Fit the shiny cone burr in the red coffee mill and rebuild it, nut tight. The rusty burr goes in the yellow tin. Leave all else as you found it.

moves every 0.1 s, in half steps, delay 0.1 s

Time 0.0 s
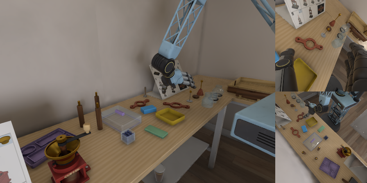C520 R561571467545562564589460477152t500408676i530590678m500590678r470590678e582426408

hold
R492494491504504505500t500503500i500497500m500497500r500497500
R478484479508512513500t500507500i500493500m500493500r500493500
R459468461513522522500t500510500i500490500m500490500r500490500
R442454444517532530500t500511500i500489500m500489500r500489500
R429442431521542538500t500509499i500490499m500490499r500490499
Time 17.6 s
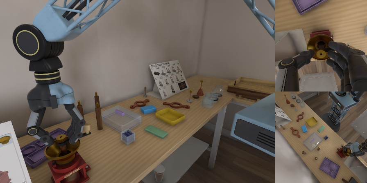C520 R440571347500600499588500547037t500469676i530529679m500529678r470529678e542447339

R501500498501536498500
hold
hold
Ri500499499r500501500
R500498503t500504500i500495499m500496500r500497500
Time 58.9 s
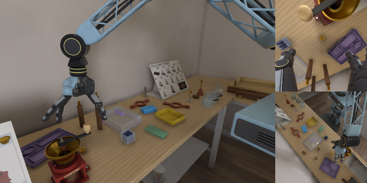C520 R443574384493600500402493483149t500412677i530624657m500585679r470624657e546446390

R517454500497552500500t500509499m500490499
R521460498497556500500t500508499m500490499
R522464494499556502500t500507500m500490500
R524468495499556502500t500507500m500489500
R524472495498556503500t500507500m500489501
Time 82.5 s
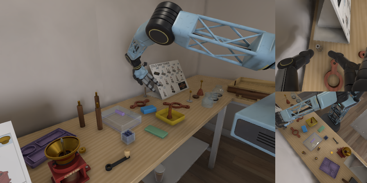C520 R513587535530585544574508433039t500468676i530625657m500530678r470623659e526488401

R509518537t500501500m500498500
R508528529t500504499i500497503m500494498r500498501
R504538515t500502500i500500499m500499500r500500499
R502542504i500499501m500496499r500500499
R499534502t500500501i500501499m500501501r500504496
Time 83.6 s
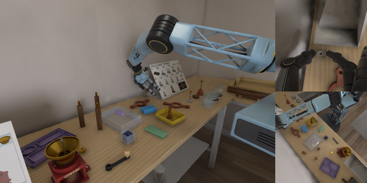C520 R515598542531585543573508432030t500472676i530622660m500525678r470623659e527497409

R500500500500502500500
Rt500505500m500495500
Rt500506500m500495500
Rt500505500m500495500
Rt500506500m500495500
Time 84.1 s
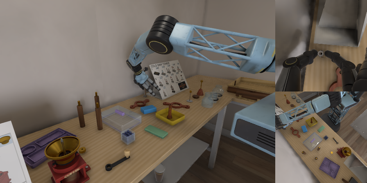C520 R514598542531585543573508432018t500478676i530624657m500520678r470622660e527498409

Rt500502499m500498499
Rt500504498i500497503m500493497r500501499
Rt500507497i500493506m500489495r500497503
Ri500493506m500488495r500493506
Rt500508497i500492506m500488496r500491507
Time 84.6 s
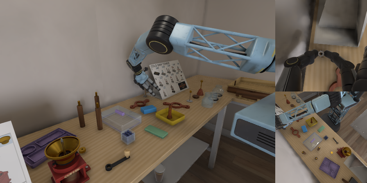C520 R515598542531585543573508432013t500481676i530621660m500518678r470620661e527498409

Ri500492506r500491507
Ri500492506r500493505
Ri500492505
R501498498i500492505r500497502
R499488492i500492505r500497502
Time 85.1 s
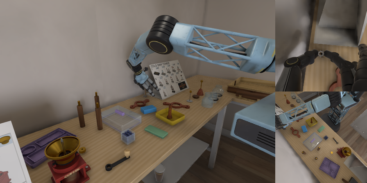C520 R515598542531585543573508432013t500481676i530609669m500517678r470609669e527498409

R495476484i500492505
R490464470i500492505
R491460456
R491450433e481466426
R488440413500498500500e478460403
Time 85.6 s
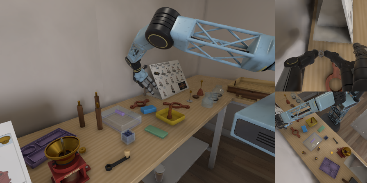C520 R513591534530585543573509432013t500481676i530599675m500517678r470607671e526492403

R484436395500492500500i500500499
R486434386500484500500
R485438384498476499500
R482440381500470497500i500497501
R480446380500466497500
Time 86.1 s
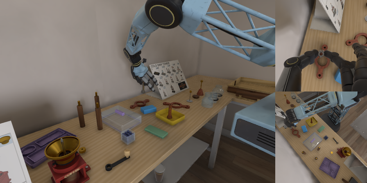C520 R509576507524585547581509443013t500481676i530598675m500517678r470607671e524475376

R479448379500460497500
R476450379498456499500
R473454379498454499500
R471456380500452500500
R469458379500448500500
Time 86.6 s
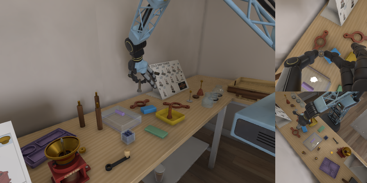C520 R502563476505585553597509477013t500481676i530595676m500517678r470607671e538450350

R468460380500446500500
R465464381498444499500
R462466381498444499500
R461468383498442499500
R460470384498442499500
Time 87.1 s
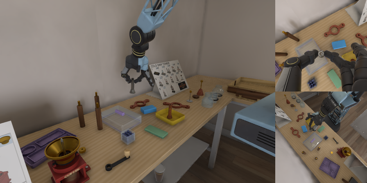C520 R493554446480585549596508526013t500481676i530595676m500517678r470607671e562428339

R455472383497440500500
R452474384499440502500
R452474384499442502500
R450478384497444500500
R447480385497444500500
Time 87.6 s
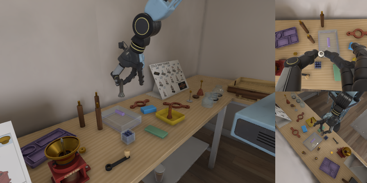C520 R480547415458585533570508571013t500481676i530595676m500517678r470607671e582414345

R444482388497446500500
R443484387497448500500
R440488387497450500500
R439490389497454500500
R434492388497458500500
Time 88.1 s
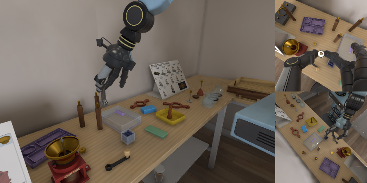C520 R466544386448585511532507595013t500481676i530595676m500517678r470607671e588411355

R433498387497462500500e465518526
R432506388497466500500
R432512394497472500500
R436522402497482500500
R442532414497490500500
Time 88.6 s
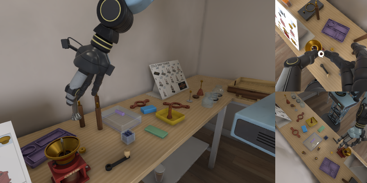C520 R451544360448585496504507600013t500481676i530595676m500517678r470607671e579416358

R462538444
R481538473
R494524495
R499510502
hold
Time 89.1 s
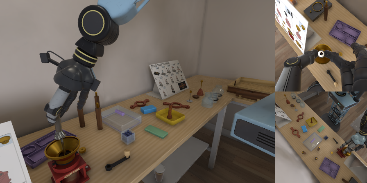C520 R442553347448585493500508600013t500481676i530595676m500517678r470607671e569422353

hold
R501502498505500496500
R500502497511500496500
R499502494511500496500
hold
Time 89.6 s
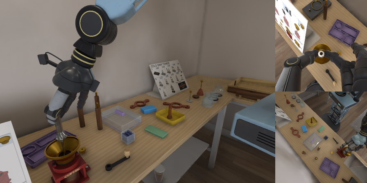C520 R442553347449586496500505600013t500481676i530595676m500517678r470607671e568422350

R500498503
hold
hold
hold
R502500501
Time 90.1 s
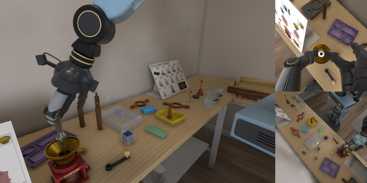C520 R442553347450587498500503600013t500481676i530595676m500517678r470607671e568423348

R502504501
R502508501
R500508500
R500508500
R500508500
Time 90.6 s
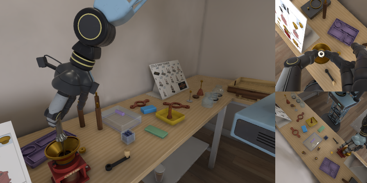C520 R442555347450587498500503600013t500481676i530595676m500517678r470607671e567423348

R502510501
R502510501
R502508501
hold
hold
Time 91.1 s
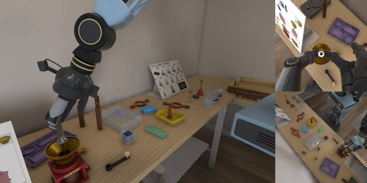C520 R442558347450587498500503600013t500481676i530595676m500517678r470607671e566424348

hold
hold
R501512498
R501526498502500501500
R501538498
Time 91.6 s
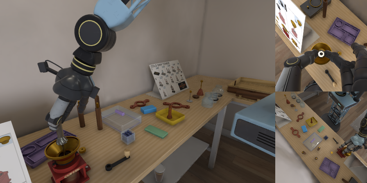C520 R442559347450587498500503600013t500481676i530595676m500517678r470607671e565424348

R500540500
R502542501
R502542501
R501540498
R502540501
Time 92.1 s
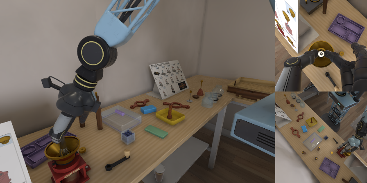C520 R442570347450586498500502600013t500481676i530595676m500517678r470607671e560429348

R500540500
R502534501
R503520500
hold
hold
